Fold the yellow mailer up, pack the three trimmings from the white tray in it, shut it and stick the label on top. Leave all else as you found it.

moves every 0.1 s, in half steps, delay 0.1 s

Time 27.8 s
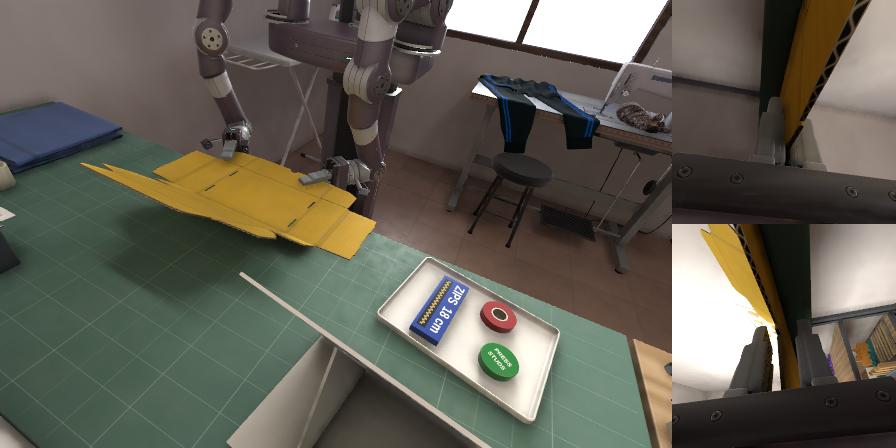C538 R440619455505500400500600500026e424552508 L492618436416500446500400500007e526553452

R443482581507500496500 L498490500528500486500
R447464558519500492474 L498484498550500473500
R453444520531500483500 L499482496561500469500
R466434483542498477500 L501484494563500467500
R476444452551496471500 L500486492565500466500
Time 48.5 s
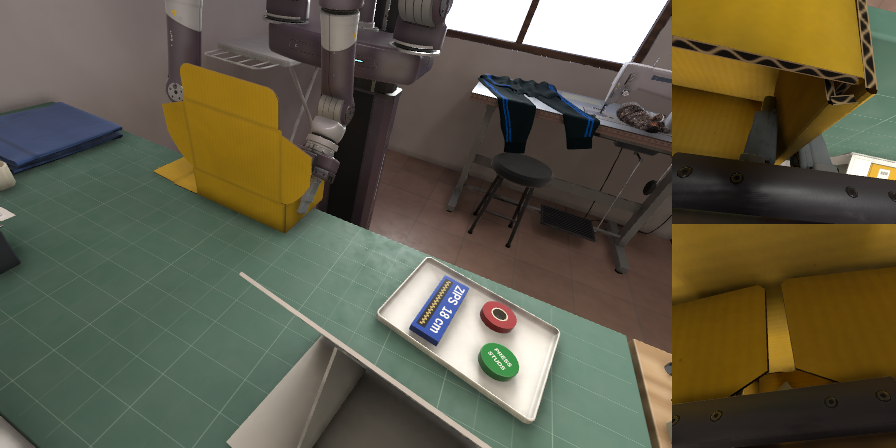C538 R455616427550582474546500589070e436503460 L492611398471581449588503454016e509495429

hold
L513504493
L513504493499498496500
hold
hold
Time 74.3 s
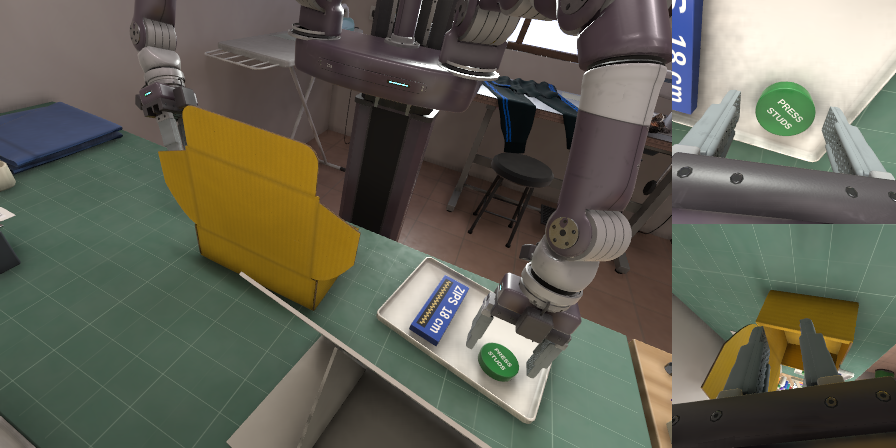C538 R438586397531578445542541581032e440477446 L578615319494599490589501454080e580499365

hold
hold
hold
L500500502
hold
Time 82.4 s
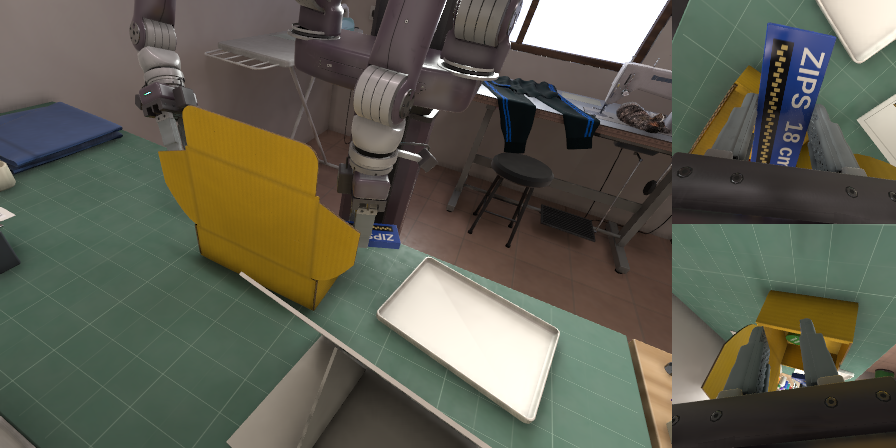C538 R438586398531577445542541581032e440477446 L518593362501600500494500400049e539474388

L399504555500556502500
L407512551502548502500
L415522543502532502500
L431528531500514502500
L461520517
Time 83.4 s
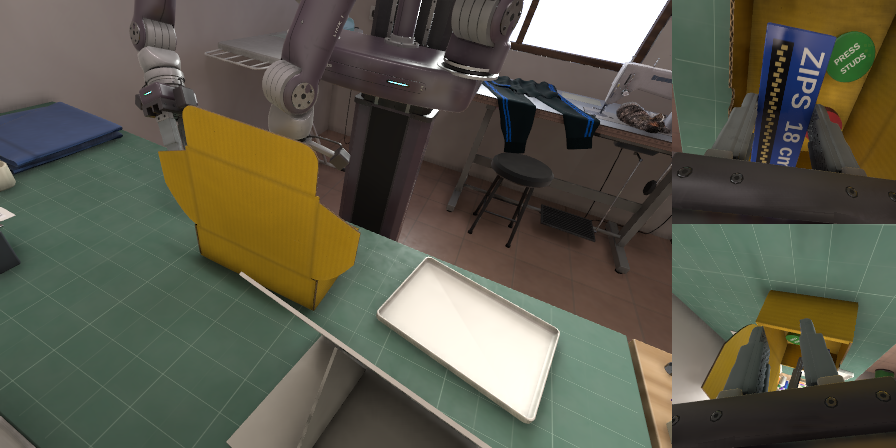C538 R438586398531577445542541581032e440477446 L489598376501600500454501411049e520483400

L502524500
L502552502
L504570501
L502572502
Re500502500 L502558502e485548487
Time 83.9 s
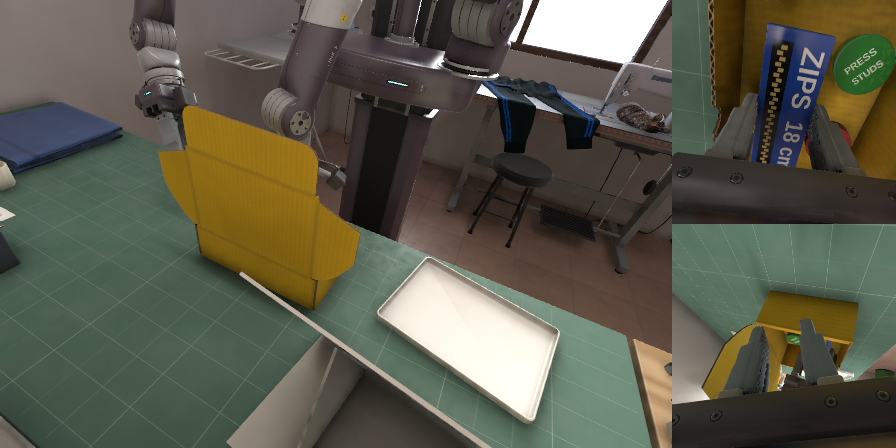C538 R438586398531577445542541581032e440477446 L489610376501600501454501411049e518491398

L502538502498502502510
L502516502500502502509
L502504502
hold
L502492500
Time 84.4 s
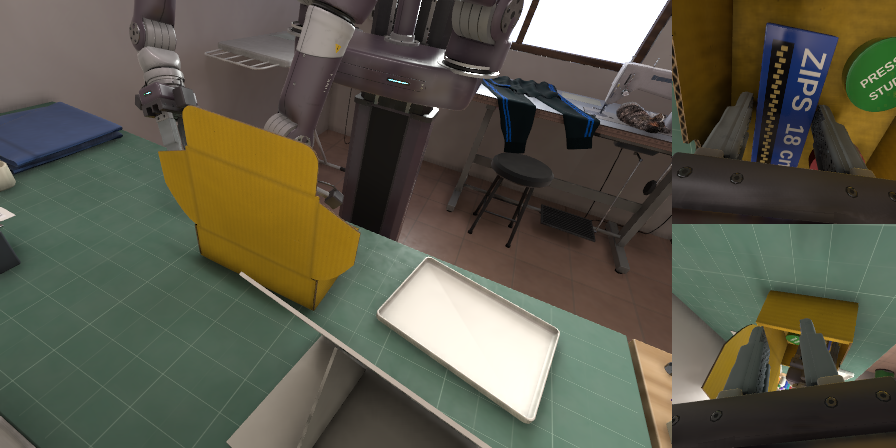C538 R438586398531577445542541581032e441477446 L489617376500600501454501411058e515499396

L502460500
L502426500498500502500
L500408498492500510500
L495410497486498519500
L490420494476498532500
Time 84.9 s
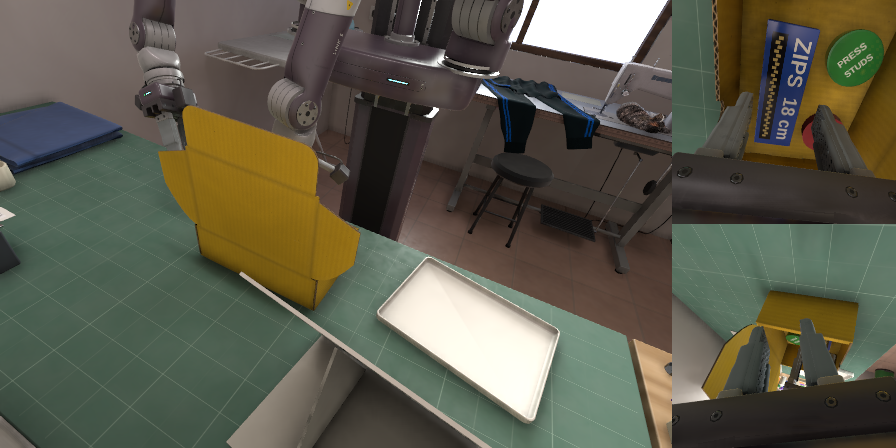C538 R438586398531577445542541581032e441477446 L488602376495600496454494411058e518486398

R502496500500500500503 L490436490468500542500
R500492490503498495500 L492454492464502549500
R499488478508498488500 L502468491464502549476
R498486472509498486500 L535476474466508542500
R498486474507498486500 L572482454470516533500
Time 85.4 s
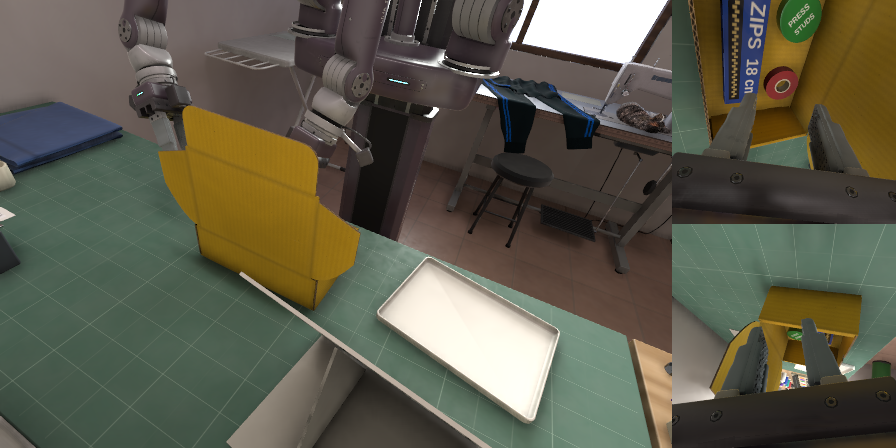C538 R437584395537577448543535583035e440477444 L488588373457584468464451420036e526473403

R500486473508500488500 L587486446483520526500
R500484473510500488500 L586486444495520524500
R498484474509498486500 L582486443509518521500
R498484474507498486500 L577486440520516516500
R498486474507498486500 L570484438527516511500
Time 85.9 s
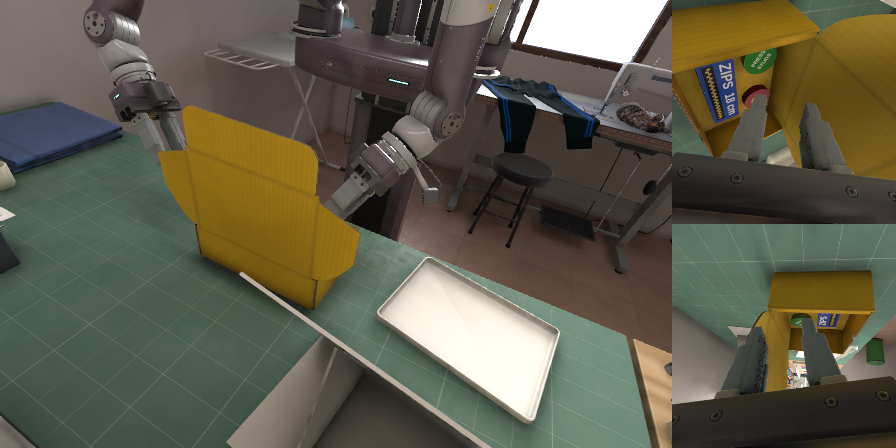C538 R436581387547576455546522586035e439480440 L509584358434570473464439429034e549476384

R496486474507498486500 L563482439534516507500
R496484474507498486500 L550478438542514503500
R496484474507500486500 L536476439547512498500
R496484474507500486500 L516476443548508496500
R496484474507498486500 L501474449550506493500
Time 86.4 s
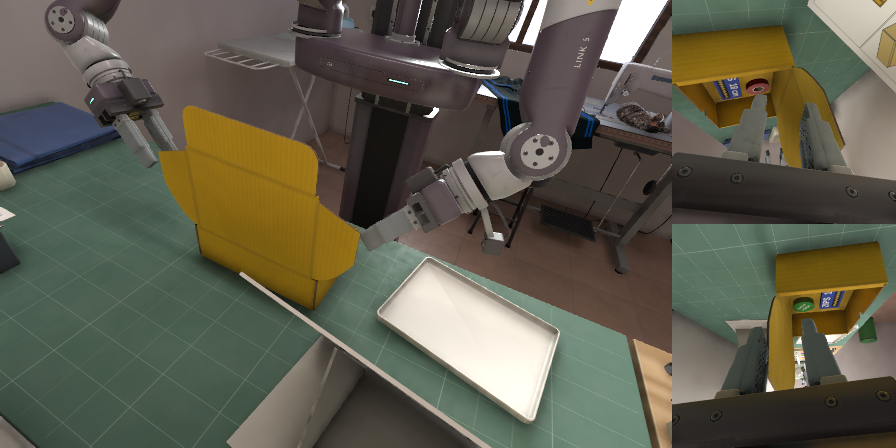C538 R435577380557572462547509588035e438486436 L523579340430571507457465416034e568477372

R496486474507498486500 L484472452549504489500
R497486478505498487500 L473474459546502488500
R499490486502500491500 L479482478529502494500
hold
L499496504502500502500
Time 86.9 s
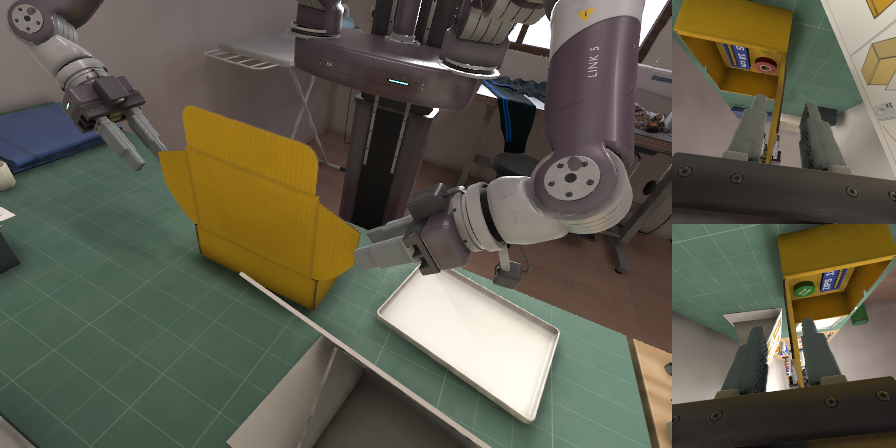C538 R434574373565568466546500589035e437494432 L519573330436569534453500412034e565493366

R503496505500500500500
hold
R500500500 L498500500
hold
R512508497 L491508508
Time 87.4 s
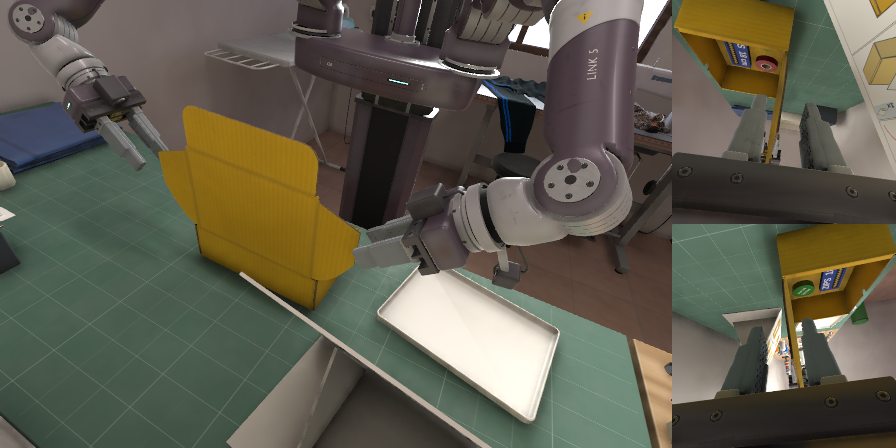C538 R434574374565568466546500589035e437494432 L519573330435568535453501412034e565493365

R530526489 L476526520
R543540482 L465542526500498500500
R547544480500498500500 L463546526
R535532484500498500465 L472534520498498500466
R517514494 L486516511
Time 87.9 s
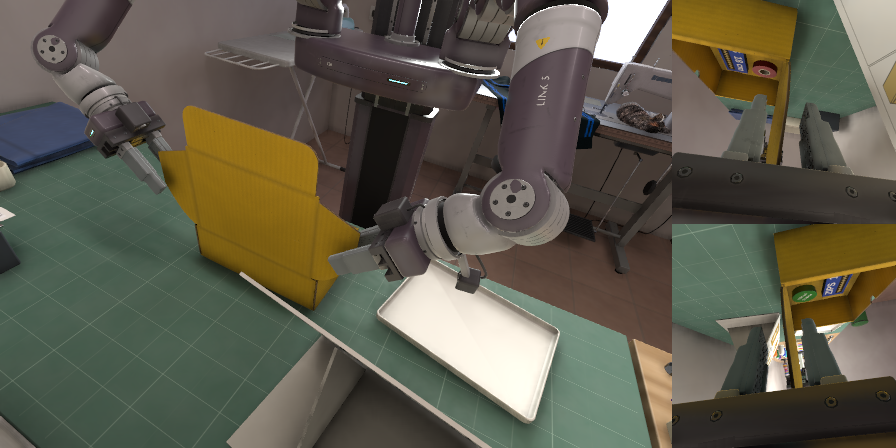C538 R443583370566568467545499589035e440498428 L511582335435568534454501411034e561497366

R504500501
hold
hold
hold
R503498503498512500500 L501496506500488500500
R508498508498534500500 L503496514500468500500
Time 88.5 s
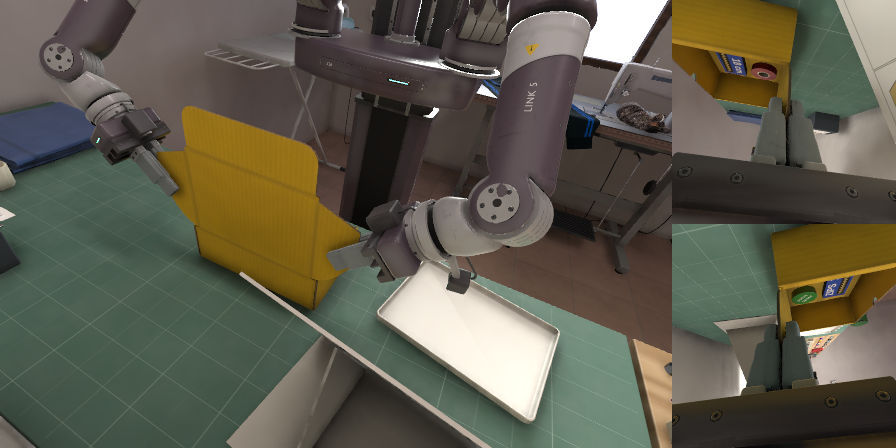C538 R444584369566568467545499589007e441499427 L510584335435568533455500411007e560497366

R513498514500550500500 L504496520500452500500
R516498517500554500500 L503496522502446500500
R517498515500552500500 L501498522502446500500
R519500510500554500500 L499500523502446500500
R521500510500554500500 L496500521500446500500
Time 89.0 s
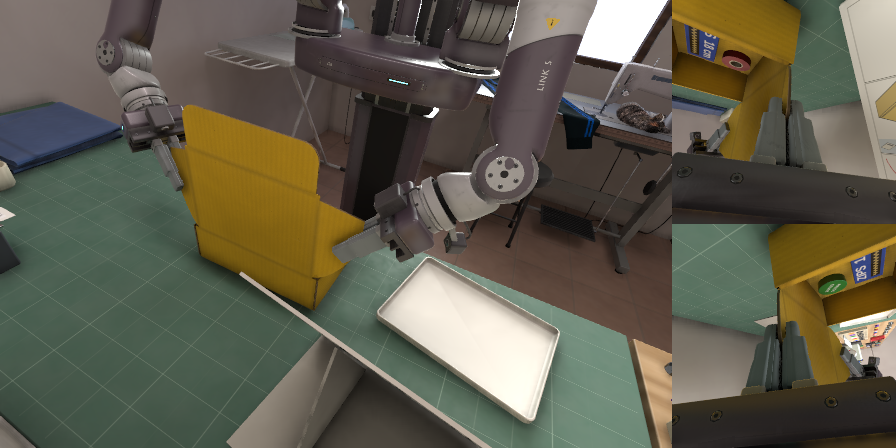C538 R446584372546567443578500563007e444486432 L511583339427568504495500400007e561484370

R521500510498552500500 L495500524500448500500
R522500507498552500500 L493500524498448502500
R522500506496552501500 L493502522497448503500
R524502505494550501500 L492502520495448505500
R524502505490550502500 L490502521495450505500
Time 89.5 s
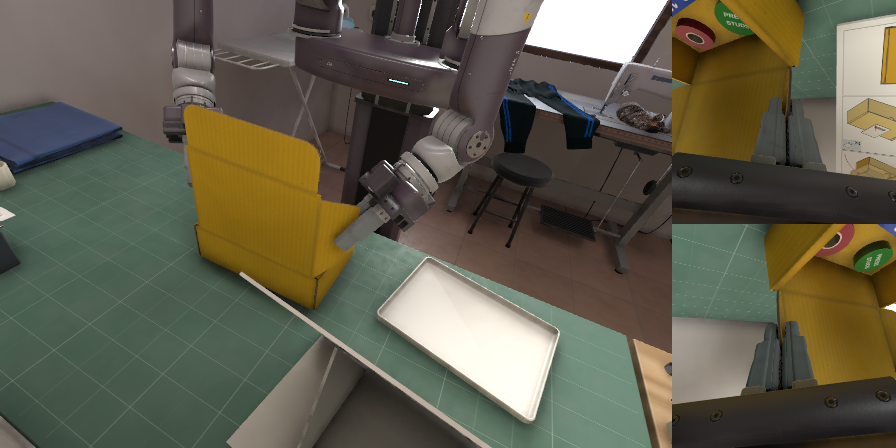C538 R451584374511566426599501516007e455479433 L511584344433566466545499410007e554478378

R524504505488550503500 L490502521492450508500
R522506506484548503500e570526462 L490506521488452511500
R522508506480548504500e572540456 L492508520485452514500
R522512506475546506500 L492510520481454518500e411558542
R520514508469538507500 L494514522476462522500
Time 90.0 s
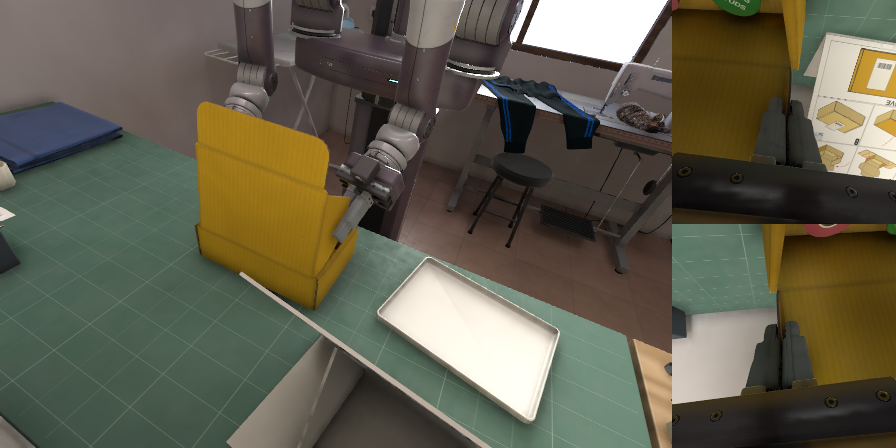C538 R456585376474556422595502469007e473484425 L509585349452557433581498441007e536483388

R519518510461528510500 L498516521469472525500
R515522513456516516500 L502520520460486525500
R512526518456500524500 L506524519454500522500
R508522517468490523500 L507518515460508515520
R503510512485488516500 L506508509477510507500
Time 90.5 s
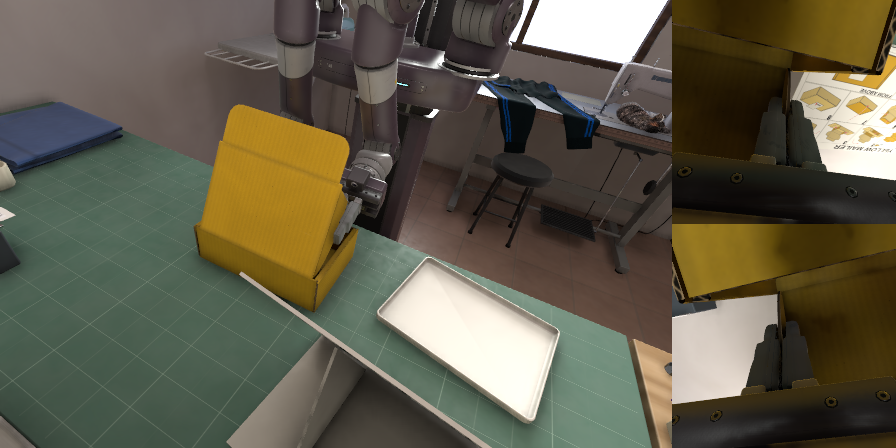C538 R460590379452523415587497450007e487510419 L509590354460524412591503459006e521510396

R499502506497492507500 L518496525497510497500
L547488564511512485500
L560478569516520480540
R502498502 L560468540513532477540
L554458505511544475525
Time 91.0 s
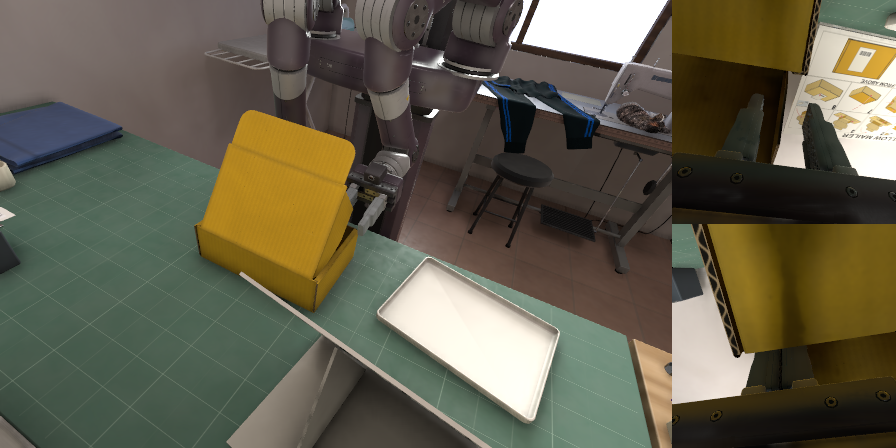C538 R460592380456514411589501455007e484517420 L517589364450525417585496448055e526513394

L548448477509554477500
L533434464505560476500
L512424461503564475500
L492422463504564472500
L485420460504564471500
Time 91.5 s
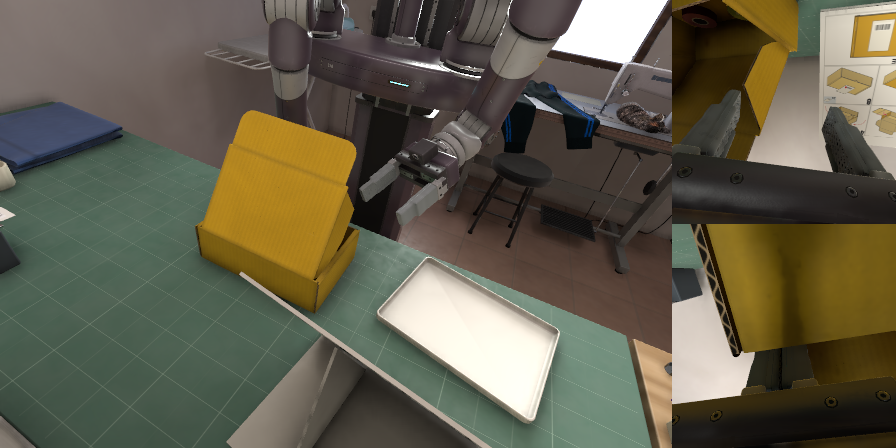C538 R460592380456514411589501455007e484517420 L528575359426544449550485415080e569482376

L483422459503562469500
L479428462503560469500
L463440471503560469500
R500498502498498500500 L436458489503560469500
L418474508504556472500
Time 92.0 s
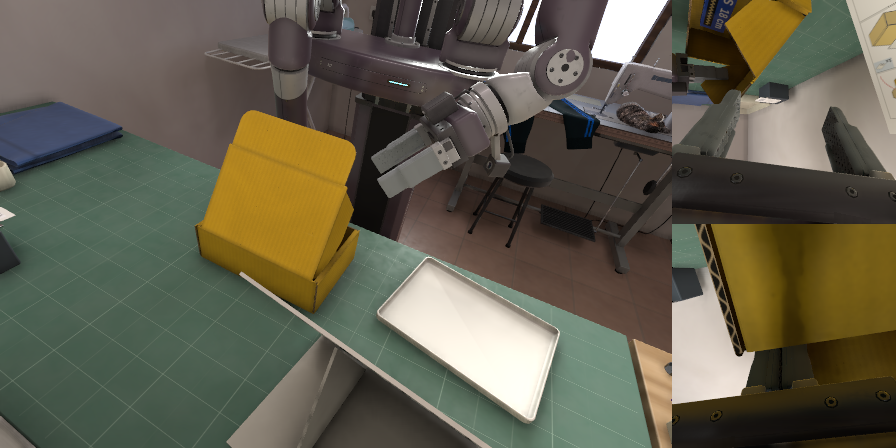C538 R460592380456514412589501455007e485517419 L521556349426567495491483402080e569458386

L411482521505546474500
L412494538504530479500
L412506558505514485500
L427514569504504491500
L452520572501498496500
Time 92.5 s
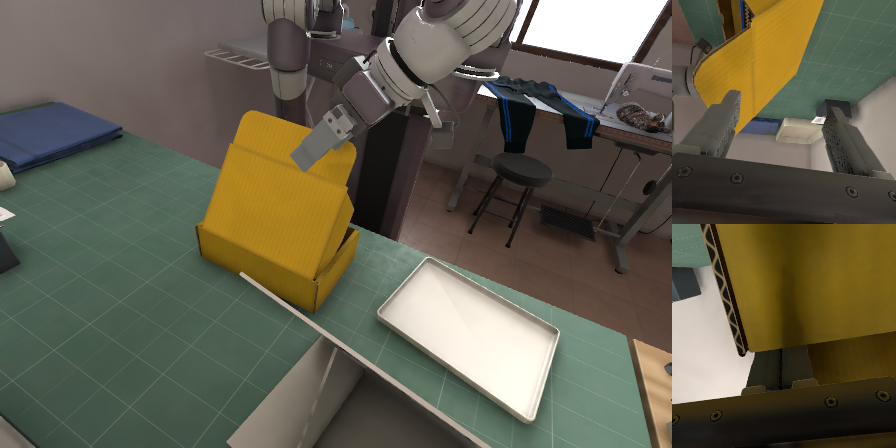C538 R460592380456514411590502456007e484517420 L497553356446581522454494411080e551459389

L481526565496498501500
L504536556489500506500
L515550540486500509500
L513560524484500510500
L506562509483500508500
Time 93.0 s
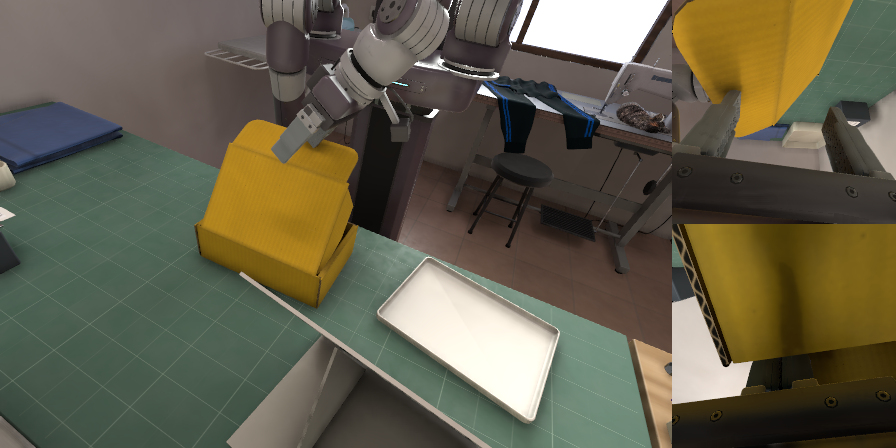C538 R460592380457513411590500456007e484518420 L492562371444581517454488412080e546458394

L499558494485498507500
L494550483489498506500
L491542477493498504500
L491528479494500501500
L496512491496500501500
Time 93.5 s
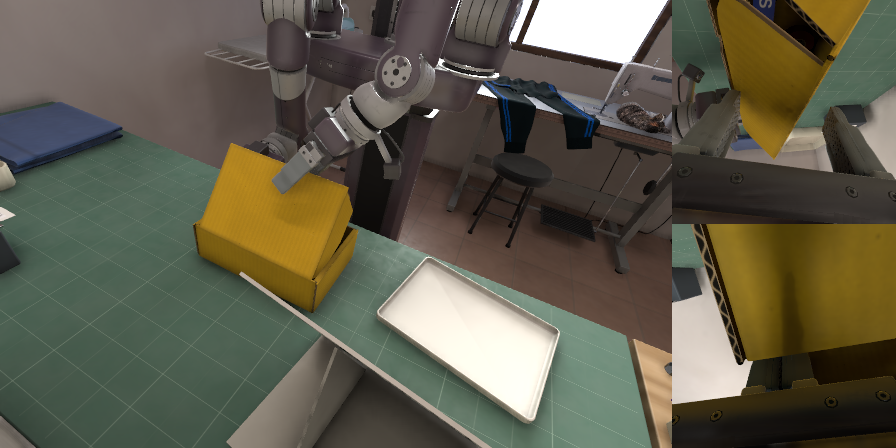C538 R460592380456514411590502456007e484517420 L491576369440579509456476414080e542467389

L500502498498498500460
L502498500498498500460
L500498500498500500460
L500500502498500500490
L501500504500500500495
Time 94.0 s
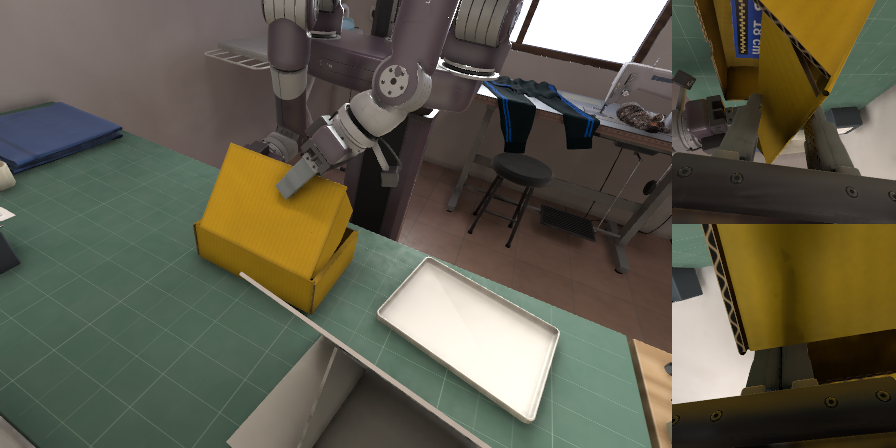C538 R460592380456514411590501456007e484517420 L491577368440580508456475414042e542469389

L501500504
hold
hold
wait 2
R500496502498500500512
hold
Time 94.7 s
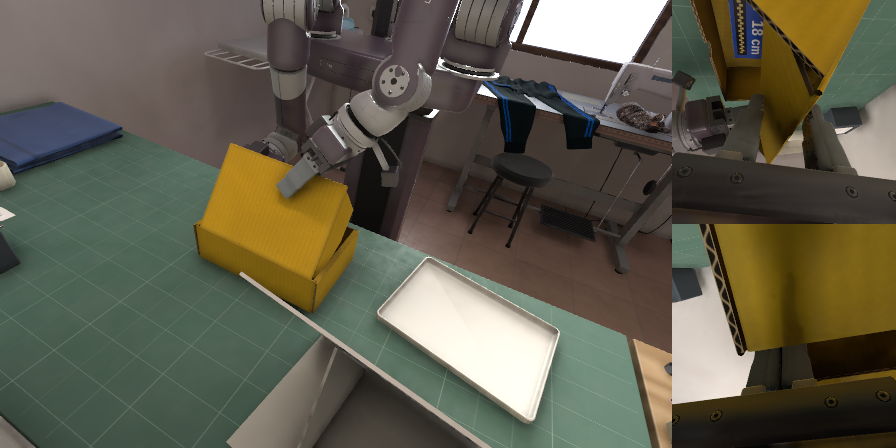C538 R460592380456514411590501456007e484517420 L491577368440580507456475414039e542469389

R500498502
hold
R508498517503500497500
R522496544511500494500
R532494565517500492500
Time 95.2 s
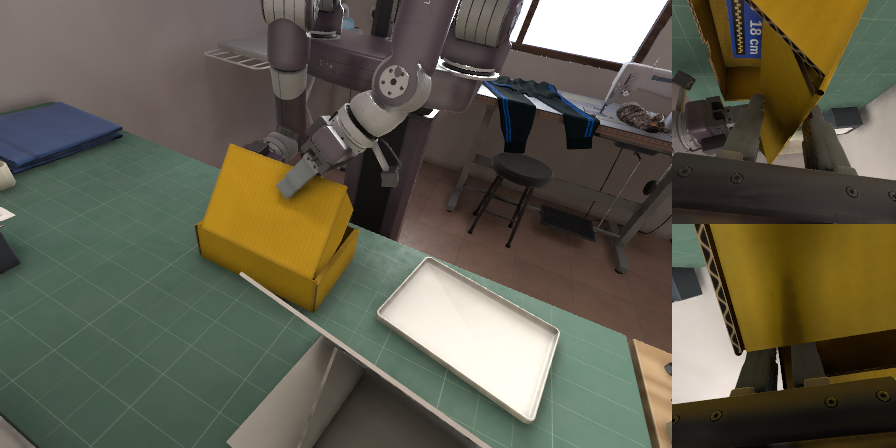C538 R460592381456515411590501456019e485516420 L491577368440580507456475414039e542469389

R534492570519500492500
R505486562521496502500 L502506508493500506500
R458474550524490517500 L506518519478500513500
R425468539527488529512 L510530527467500517500
R411466532526486535500 L512536528463500516500
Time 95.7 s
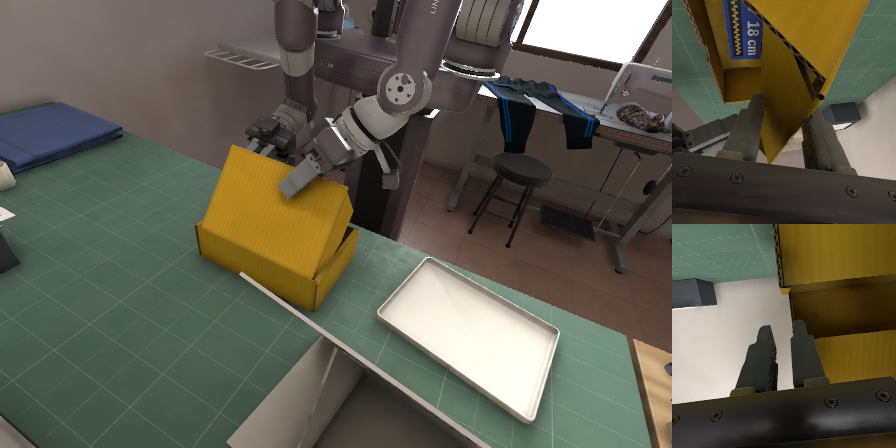C538 R463589397459532415591510460019e482507422 L491579369436577502457467416039e542470389

R408476520524486536500 L511536524463500516500
R407490504520488537500 L513538522463500518500
R403502488514488538500 L512540518463500518500
R402508480512488538500 L511540514463500518500
R403510478512490538500 L511530514483500508500
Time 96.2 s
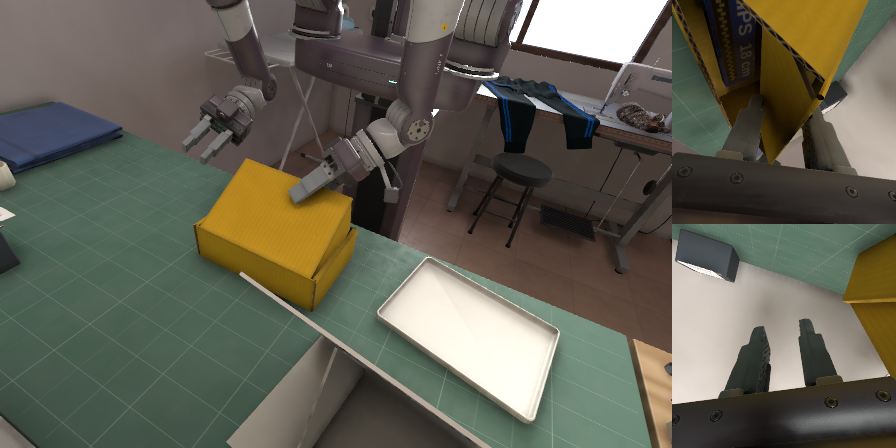C538 R440584401458535417586543474031e451498436 L494588375425563480465437431039e540484390

R403510478512490538500 L511512514520500489500
R406510480512490536500 L510500516546500476507
R403510478512490536500 L510496518555500472500
R403510476512490536500 L510494518555500472509
R403512476512490538500 L512494518553500472500
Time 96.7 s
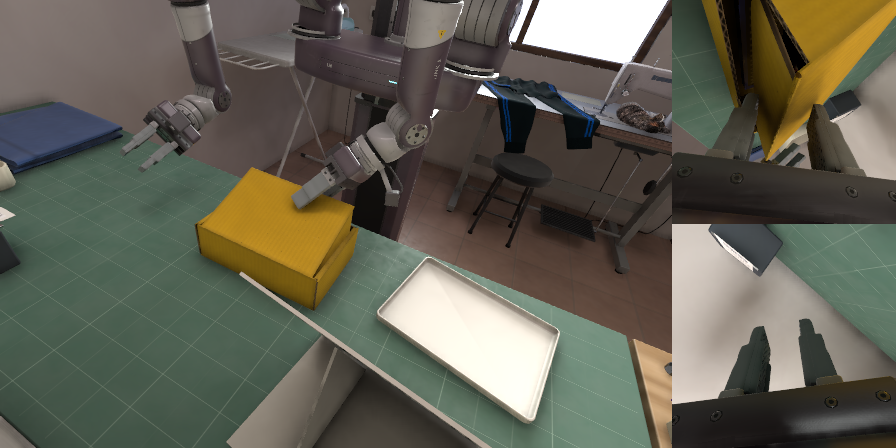C538 R410588394455529415565575491031e438503445 L496592379430570490461450423048e540483389

R407512475512490536500 L512500516544500474511
R407510475512490536500 L512512516533500481500
R414514470512490538500 L509522514524500487503
R428524458512490536500 L509530512515500493500
R442534441512490536500 L506530509509500496500
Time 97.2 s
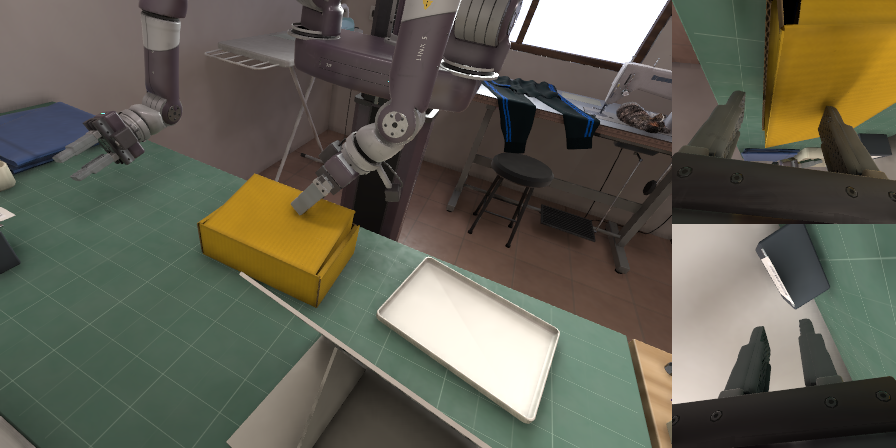C538 R384592387455522414535594506031e430514449 L498594383445582518455489412072e539479385

R456542428512490536500 L505526505
R474534438508494529500 L503522503
R494514471503498514500 L503518503
R504502491 L503516503
hold
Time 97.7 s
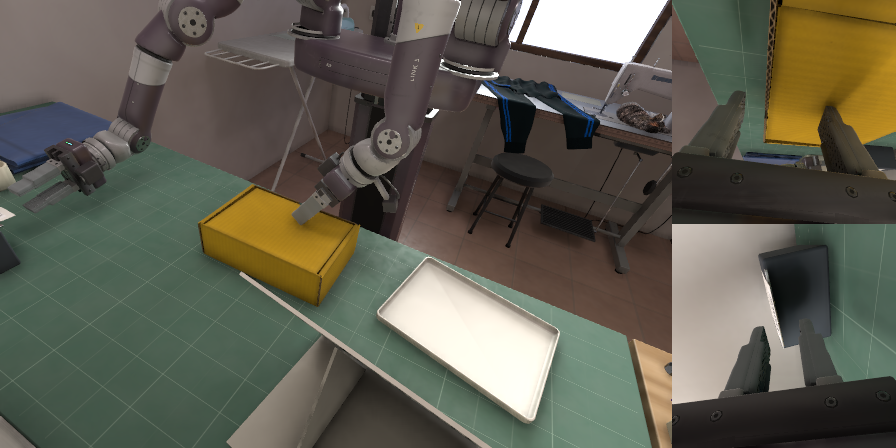C538 R373600374456517412507598516031e431533446 L498599384446582521454492411072e538484383

hold
L503514503
hold
hold
hold
R504496499
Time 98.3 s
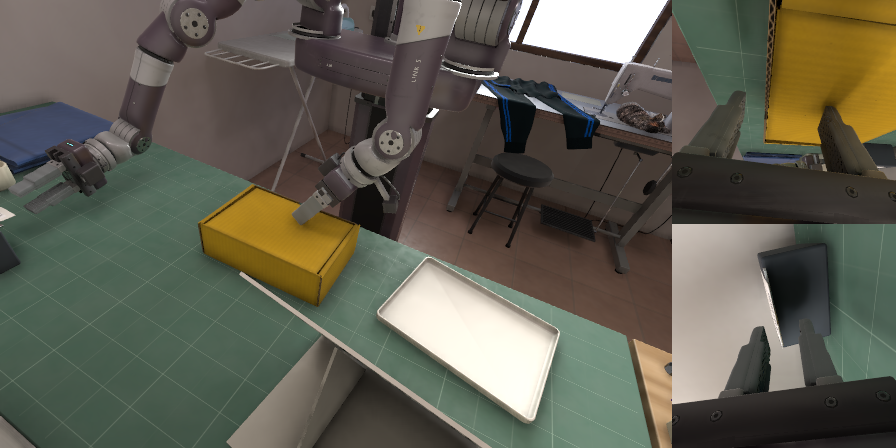C538 R373600374456517412508598515031e432534446 L498599384445581520454491412071e538485383

hold
hold
hold
R491498477 L504490501505496495460
R480498455 L503470495505494495460
R477496450 L503462475502496500460
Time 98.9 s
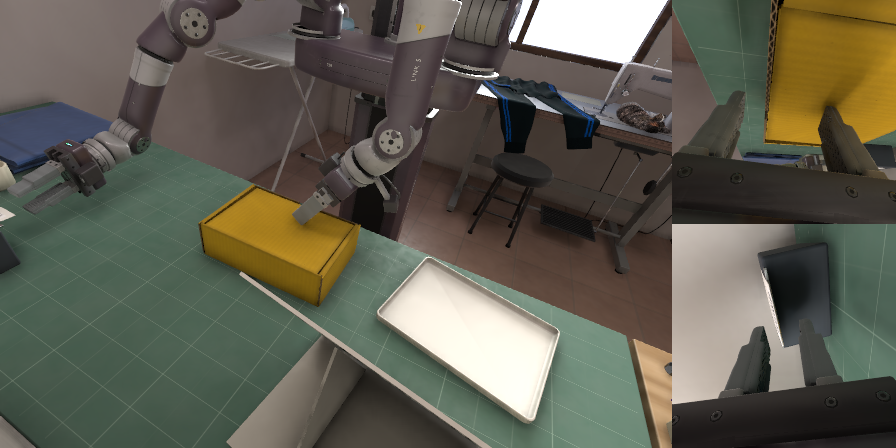C538 R373600373456518412508598515031e432534445 L499599384446581520455491411072e538484383

R480494455 L510468459500498500466
R488494472 L511478446
R498496490500500500470 L511484438
L510488434
R503496505 L510488432498500502500
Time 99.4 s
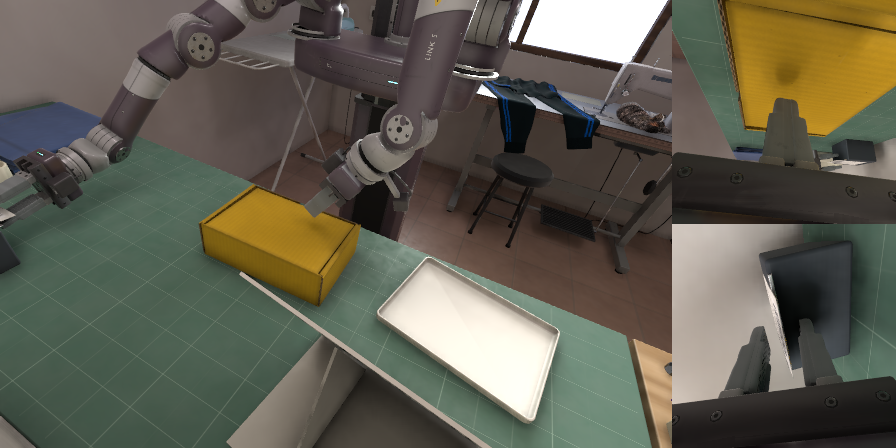C538 R368600362456518412508598516030e434543443 L500592372446582519457493410000e543479381

R513496522 L510488434
R523500542 L509488439
R531490559502500500500 L506490462498500500500
R537478566
R546466570
